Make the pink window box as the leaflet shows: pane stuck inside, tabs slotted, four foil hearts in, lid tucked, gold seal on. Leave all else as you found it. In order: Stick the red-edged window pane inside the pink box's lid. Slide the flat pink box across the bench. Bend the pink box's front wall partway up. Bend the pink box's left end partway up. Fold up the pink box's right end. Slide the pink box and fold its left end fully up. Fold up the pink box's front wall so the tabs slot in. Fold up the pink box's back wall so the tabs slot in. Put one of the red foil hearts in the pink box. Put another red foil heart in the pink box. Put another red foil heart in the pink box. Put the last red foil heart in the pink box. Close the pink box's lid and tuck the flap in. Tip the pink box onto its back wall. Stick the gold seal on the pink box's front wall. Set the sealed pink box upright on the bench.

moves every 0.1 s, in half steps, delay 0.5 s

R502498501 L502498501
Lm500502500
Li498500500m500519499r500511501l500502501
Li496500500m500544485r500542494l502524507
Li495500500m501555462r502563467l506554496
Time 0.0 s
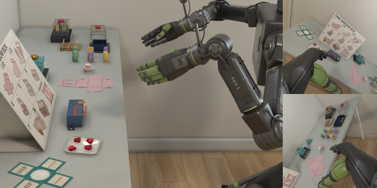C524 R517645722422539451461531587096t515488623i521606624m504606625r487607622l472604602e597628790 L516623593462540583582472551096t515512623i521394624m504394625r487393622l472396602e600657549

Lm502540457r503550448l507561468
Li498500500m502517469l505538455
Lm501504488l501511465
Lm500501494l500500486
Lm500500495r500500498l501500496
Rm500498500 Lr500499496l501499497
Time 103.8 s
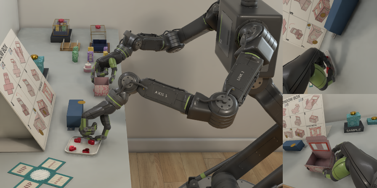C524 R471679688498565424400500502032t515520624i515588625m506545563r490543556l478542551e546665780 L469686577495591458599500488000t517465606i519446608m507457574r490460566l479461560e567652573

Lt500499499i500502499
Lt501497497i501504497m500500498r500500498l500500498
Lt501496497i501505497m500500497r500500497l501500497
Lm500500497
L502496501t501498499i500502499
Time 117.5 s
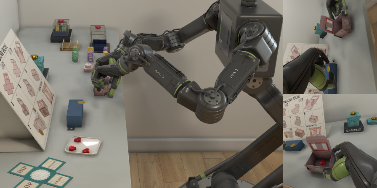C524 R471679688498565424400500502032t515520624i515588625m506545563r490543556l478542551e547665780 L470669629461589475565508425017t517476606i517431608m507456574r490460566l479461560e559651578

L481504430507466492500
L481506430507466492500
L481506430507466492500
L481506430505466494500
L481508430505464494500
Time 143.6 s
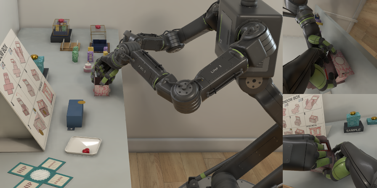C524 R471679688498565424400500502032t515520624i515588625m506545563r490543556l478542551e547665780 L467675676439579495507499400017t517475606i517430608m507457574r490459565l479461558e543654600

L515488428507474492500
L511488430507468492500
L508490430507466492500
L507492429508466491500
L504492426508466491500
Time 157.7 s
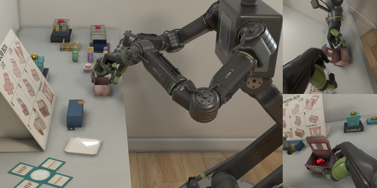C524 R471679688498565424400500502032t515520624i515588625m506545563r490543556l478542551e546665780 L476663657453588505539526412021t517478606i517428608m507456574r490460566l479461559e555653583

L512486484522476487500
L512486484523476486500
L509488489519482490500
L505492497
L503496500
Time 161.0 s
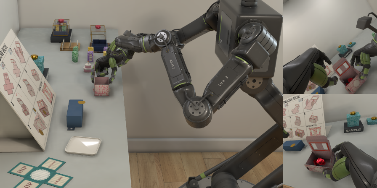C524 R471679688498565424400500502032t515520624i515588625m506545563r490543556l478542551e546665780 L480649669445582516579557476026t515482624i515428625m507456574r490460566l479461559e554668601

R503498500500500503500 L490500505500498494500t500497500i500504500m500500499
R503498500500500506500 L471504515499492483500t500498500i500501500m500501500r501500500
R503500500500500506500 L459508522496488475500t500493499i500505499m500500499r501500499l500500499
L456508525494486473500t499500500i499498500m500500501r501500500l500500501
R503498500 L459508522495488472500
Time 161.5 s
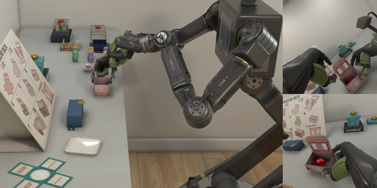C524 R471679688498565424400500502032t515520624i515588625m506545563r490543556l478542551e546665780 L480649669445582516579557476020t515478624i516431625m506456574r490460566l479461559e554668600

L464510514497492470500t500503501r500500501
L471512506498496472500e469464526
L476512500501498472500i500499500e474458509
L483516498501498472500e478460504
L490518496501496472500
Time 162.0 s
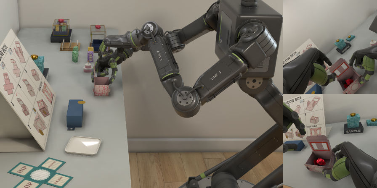C524 R472679688496565424400497502032t516520624i515589625m506545563r490543556l478542551e547666780 L471652674461592510590540482015t515474624i515432625m506457574r491460566l479461559e545663610

L496522499501496474500
L500524500500496476500e488478505
L508520499500496476500e486468495
Rt498509498i501490500 L521504497501498474500e486466495
L530496500503500473500e488466492
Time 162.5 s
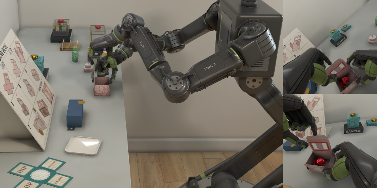C524 R472679688496565424400497502032t516520624i514589625m506545563r490543556l478542551e547665780 L465656675485599509598516485018t515477625i515430625m506456574r491460566l479461560e536653617

L533500499501500472500e490468494
L533506499501500474500i500501500e492474493
L530512500500500479500e495480490
L527518500502500483500i500502500e499494492
L521518500501500487500e503504497
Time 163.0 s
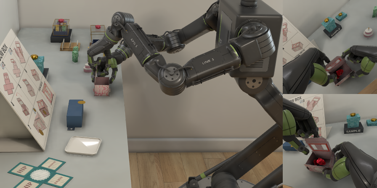C524 R472679688496565424400497502032t516520624i515588625m506545563r490543556l478542551e547666780 L469661676512599510599489488019t515477625i515429625m506456574r491460566l479461560e533646618

L516514500499500492500i500502500e502506501
L507506501e502504501
hold
hold
hold
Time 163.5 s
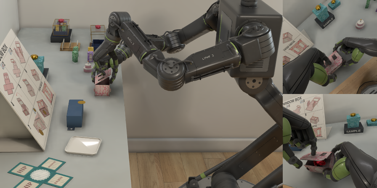C524 R472679688496565424400497502032t515520624i515588625m506545563r490543556l478542551e547666780 L476664676531594511595470487019t515477625i515429625m506456574r491460566l479461560e531641615

L500496503t500494500i500506500
L498496506i500505500e496488502
L495496506t500494500i500506500e496486502
L496498502t500498499i500502499
L497500500t500494498i500506498m500500499r500500499l500500498
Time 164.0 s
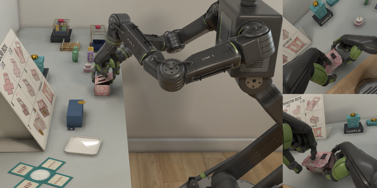C524 R472679688496565424400497502032t515520624i515588625m506545563r490543556l478542551e547665780 L478666676535593511593467488018t515477625i515430625m506457574r491460566l479461560e531641615

L497500500t500490497i501510497m500500497r500500497l500500497
Lt501489497i502511497l501500497
Rt500510499 L501498498500500503500i501507498m500500497r500500497l501499497
L504500498500500516500t500499500i500501500m500500497r500500497
L507500498500500530500t500499500i500500501m500500497l500500498
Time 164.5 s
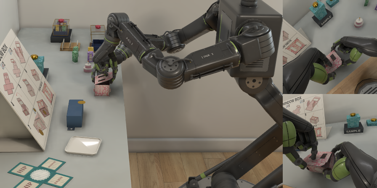C524 R472679688496565424400497502032t515520624i515588625m506545563r490543556l478542551e547665780 L477665677535593511593467487008t515470624i515437625m506457574r491460566l479461560e531639616

L510502498498500536500t499507503i498491503m500501503r500500502l500500502
L507504498498500536500t499508503m500500505
L504506498499500537500t499509503l500500502
L504506498499500537500r499500502l500500502
L507508498498500536500
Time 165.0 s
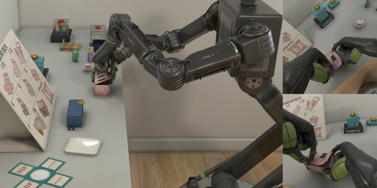C524 R472679688496565424400497502032t516520624i515588625m506545563r490543556l478542551e547665780 L476666677530595510595471488000t516461622i517447622m506456570r491460562l479460556e531640615

L504508498498500536500t500501499r500500502l500501501
L501506498498500538500l500501501
L501506498498500536500t500499499e519520479
L501504498498502520500t500496499
Lt500494499
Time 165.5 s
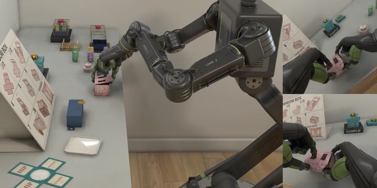C524 R472679688496565424400497502032t516520624i515588625m506545563r490543556l478542551e547665780 L476667677496600509599505488008t515470626i515439625m506456574r490460564l479460558e536647606

Rt498508498 Lt500493499
Lt500492498
Lt501495498i500497500
L500494500501502493500t501495498
L500492500502506486500
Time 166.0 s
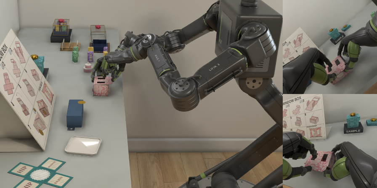C524 R472679688496565424400497503031t516521624i514589625m506545563r490543556l478542551e547666780 L475669676467594506593534487012t515474625i515438625m506456574r490460566l479461560e541652601

L502490501500510482500t501495499
L500488500500510479500
L497488500500504473500
L496486502501500466500
L497488500499500462500t500498500
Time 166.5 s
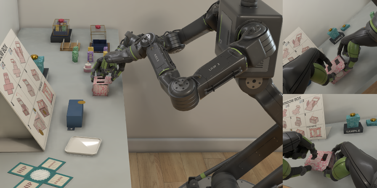C524 R471679688496565424400497503031t516522624i514590625m506545563r490543556l478542551e547666780 L475669677470595507594530486011t515472624i515436625m506456574r490460566l479461560e541652601

L498490499499500462500
L500494500501500463500t500501501
L502496501499500467500t500503501
L502498501499500480500
hold
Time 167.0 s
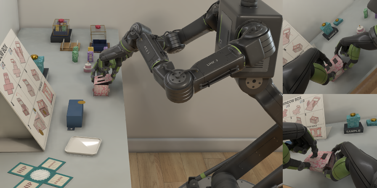C524 R472679688496565424400497503031t515521624i515590625m506545563r490543556l478542551e547666780 L475667677492599509598509482008t515469624i515436625m506456574r490460566l479461560e537646604

hold
hold
hold
hold
L503500497
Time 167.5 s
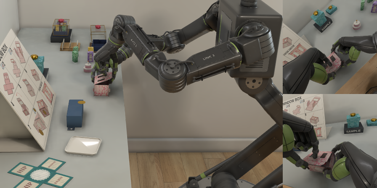C524 R472679688496565424400497502031t515521624i515589625m506545563r490543556l478542551e547666780 L476666678523597509596479481009t515470624i515436625m506456574r490460566l479461560e532641611

hold
L501498498i499499500
hold
hold
hold
L501500498500500506500
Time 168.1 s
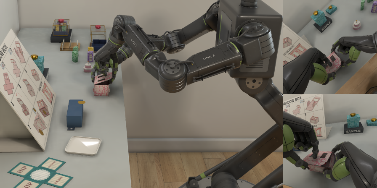C524 R472679688496565424400497502031t515521624i515589625m506545563r490543556l478542551e547666780 L476666677523597509596479481010t515471624i515436625m506456574r490460566l479461560e532641611

L501500498501500511500
L498502499501500508500
hold
L498500499500500503500
hold
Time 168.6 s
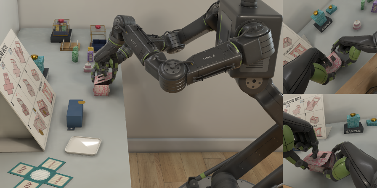C524 R472679688496565424400497502031t515521624i515589625m506545563r490543556l478542551e547666780 L476666677523597509596479481010t515471625i515435625m506456574r490460566l479461560e532641611

L501498498500500500500
hold
L503496500500500503500t499499499
L504496498500500516500
L505496497500500530500
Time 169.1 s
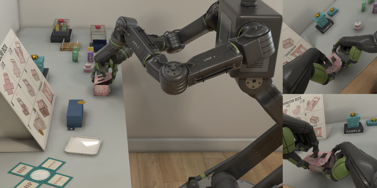C524 R472679688496565424400497502031t515521624i515589625m506545563r490543556l478542551e547666780 L475667677517598509597485481011t515471625i515435625m506456574r490460566l479461560e533642610

L505498497501500535500e519516466
L507502498501500538500
L506506500501502538500
L504508498501502535500t499497500
L503510497501500533500
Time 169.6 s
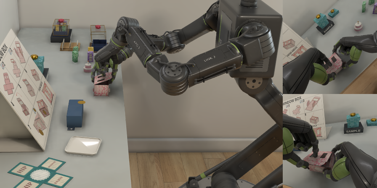C524 R472679688496565424400497502031t515521624i515589625m506545563r490543556l478542551e547666780 L475666677512599508598490481011t515472624i515435625m506456574r490460566l479461560e534643609

L501510498502500531500t500495500
L500506500501500520500t500493499
hold
Lt501493499
Lt501492499
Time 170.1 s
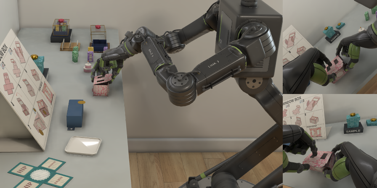C524 R471679688496565424400497503031t516521624i514589625m506545563r490543556l478542551e547666780 L475667677478597508595523481014t515474624i515435625m506456574r490460566l479461560e539649601

Rt498505500i502490501
Rt499503500i502492501 Lt501491498
Rt499501500i502493501m500500501r500500501
R505504497t499500500i501493501m500500502r500499501l501499501 Lt502492498
R504508495i501493501m500500503r500499502l501499502 Lt502492498
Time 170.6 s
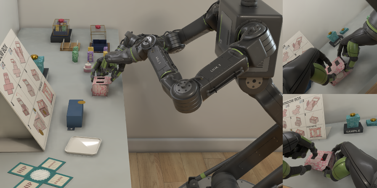C524 R471679688496565424400497503031t515522624i514590625m506545563r490543556l478542551e547666780 L475669676464593509591537481014t514474625i515435625m506456574r490460566l479461560e543653599

R505512494t499499500i501494501m500499503r500499502l501499502
R504514495m500499503r500499503l500499502
R504510495l500499502 Lt502495498
R505504497i500495500m500500502r500500502 Lt502496499
Rl501500502 L500498500
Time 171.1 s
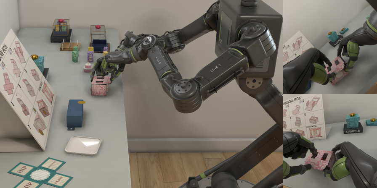C524 R471679688496565424400497503032t515522624i515592625m506545564r490543556l478542551e547666780 L475669676464593509591537481011t514471625i515435625m506456574r490460566l479461560e543653599

Rm500500502r500500501
Rt501501500i500492501r500499501 Lt501498500
Rt501506499i500488501m500500499r500499500l500500499
Rt501508498i500485500m500500497r500501497l500500498 L500500500
Rt500509498i500486500r500500497 L501504498500500506500t501498499
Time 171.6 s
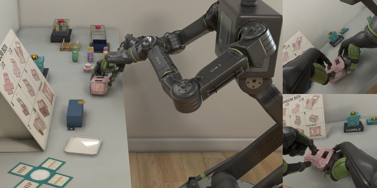C524 R471681688496565424400497503033t515520624i516592625m506544568r490541560l478540554e548667779 L475669676464593509591537481008t515469624i515435625m506456574r490460566l479461560e543653599

Rm500500497r500501497l500501498 L503508497499500513500
Rm500500497r499501498l500501498 L503510497500500516500
Rt500508499 L504512498501500517500t501497500
Rm500501498r500501498l500501498 L503512500501500517500t500497500
L500510500501500514500
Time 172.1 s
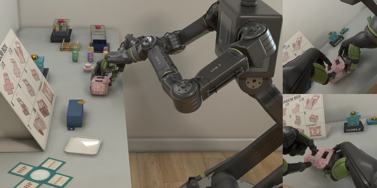C524 R471681688496565424400497503031t515521624i515591625m506544568r490541560l479540555e548667779 L475669676464593509591537481009t515470624i515435625m506456574r490460566l479461560e543653599

L499506502501500508500t500498500
hold
hold
hold
L498504499499500507500e501500498
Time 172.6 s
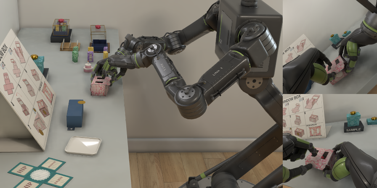C524 R471682688496565424400497503031t515521624i515590625m506544564r490542557l478541552e548667779 L475671676452587509585549481010t516470624i515435625m506456574r490460566l479461560e547658597

L498506499499500510500t500499500
L496506499499500510500
L493502499
L493498499499498492500
L490492499500498479500
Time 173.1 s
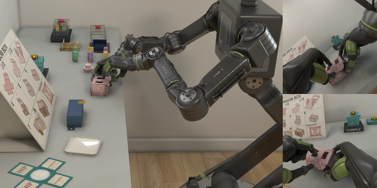C524 R471682688496565424400497503032t515521624i515590625m506545563r490543556l478542551e548667779 L475672676448585509583552481010t515470624i515435625m506456574r490460566l479461560e548659597

L489488501500500476500
L489488501500500476500
L489488501500500476500t501497499
Rt498508499 L487488499499500477500
Lt501495498
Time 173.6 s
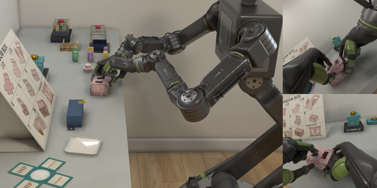C524 R471682688496565424400496503032t515521624i515590625m506545563r490543556l478542551e548667779 L474672676445583509581555481011t515471625i515435625m506456574r490460566l479461560e548659597

Lt500493498
hold
Lt500493499
hold
Lt500494499
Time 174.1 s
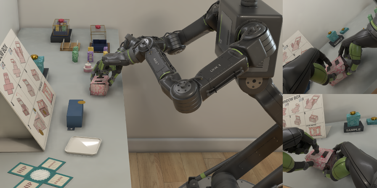C524 R471681688496565424400497503032t516521624i514590625m506545563r490543556l478542551e548667779 L472671677464593509591538481014t515474625i515435625m506456574r490460566l479461560e542652600

hold
hold
L500494500500498497500
L500492500500498494500t499496499
L499490502501500493500t499497500
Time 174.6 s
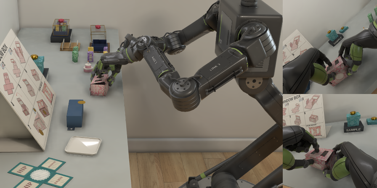C524 R471681688496565424400497503032t515521624i514590625m506545563r490543556l478542551e548667779 L471670676467594509592534481010t515471624i515435625m506456574r490460566l479461560e542652600

L496492499499500492500
Rt498508498i502487501 L493496499499500489500t500498500
L493498499501500487500
L494498500t500498499
hold
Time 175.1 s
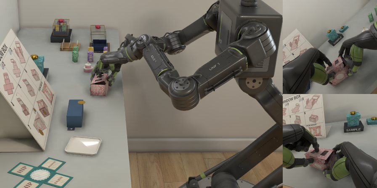C524 R471681688496565424400497503032t515521624i514590625m506545563r490543556l478542551e548667779 L471670676469595508593533481009t515469624i515435625m506456574r490460566l479461560e541651600

hold
hold
hold
L498502499499500489500
L497504497499500477500t501498500
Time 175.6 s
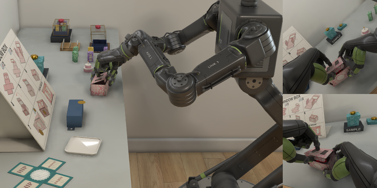C524 R471682688496565424400497503031t515522624i515591625m506545563r490543556l478542551e548667779 L470669677477597509595524481010t515471624i515435625m506456574r490460566l479461560e539649602

L497504497499500483500
L500504500
L503506500502500501500e500496497
L506506500500500503500t499496499e502500494
L507504498498500499500t499495499i500501500
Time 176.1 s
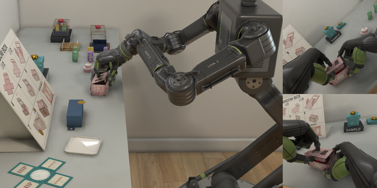C524 R471682688496565424400497503031t514522624i515591625m506545563r490543556l478542551e548667779 L470669677483598509596519481010t515471624i515435625m506456574r490460566l479461560e538648603

L510504498500500494500i500501500
Lt499495499
Rt501507499 L504504498500500497500
Lt500495499i501503500
Li501504499
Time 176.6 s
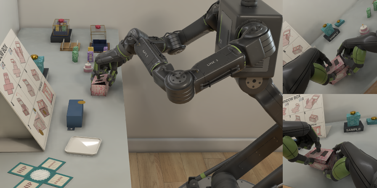C524 R472682688496565424400497503031t514522624i516591625m506545563r490543556l478542551e548667779 L470671677486599509597515481013t515473625i515434625m506456574r490460566l479461560e537647603

L506502500
L511502499500500506500i501505499
L518500497499500513500
L525502496500500516500
Rt501509499i500489500 L527504497501500517500t500499500
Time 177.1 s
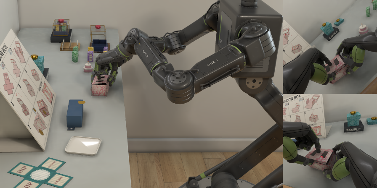C524 R472682688496565424400497503032t514521624i516590625m506545563r490543556l478542551e548667779 L471671677488599509597513481012t515471625i515433626m506456574r490460566l479461560e537647603

L520508499501500511500t500503500
L513512501500500506500i500503500
L507514501500500503500
Rt502510498 L504512501i500503499
L503510500t500501501i500503499
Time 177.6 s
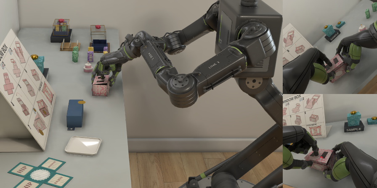C524 R472682688496565424400497502032t514520624i516589626m506545563r490543556l478542551e548667780 L475671676478597508596523481006t515467624i516436625m506456574r490460566l479461560e540649601

hold
L504506498498500499500i500503499
L504500498499500502500
L507490498499500510500
L510482498501502517500
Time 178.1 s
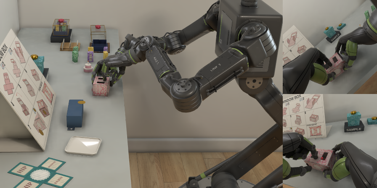C524 R472682688496565424400497502032t514520624i516588626m506545563r490543556l478542551e548667780 L476673676473596509594528482009t515470624i515436626m506456574r490460566l479461560e542652599

L507484498499502513500i499499501
L503494500499500504500i499498501
hold
Li500499500
hold
hold
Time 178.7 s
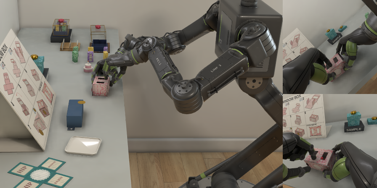C524 R472682688496565424400497502033t515519624i516588626m506545563r490543556l478542551e548667779 L477671676466594509592535481009t515471625i515438625m506456574r490460566l479461560e544653598

hold
L502496501
Rt502511499i499491500
hold
L501498498
hold
L503486484502498501500t500502500i500497500
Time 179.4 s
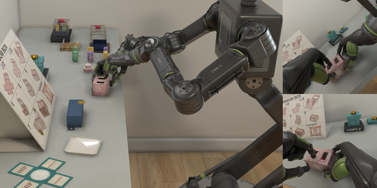C524 R472682688496565424400497502033t515519624i516588626m506545563r490543556l478542551e548667780 L477670676464593508591537481010t515471625i515436626m506456574r490460566l479461560e544653598

L503462457500498503500e509476465
L503456430499494507500e521474446
L502470416501488514500e537488440
L500488409502484515500e549500439
Rt500510498 L498490408501482517500e553500443
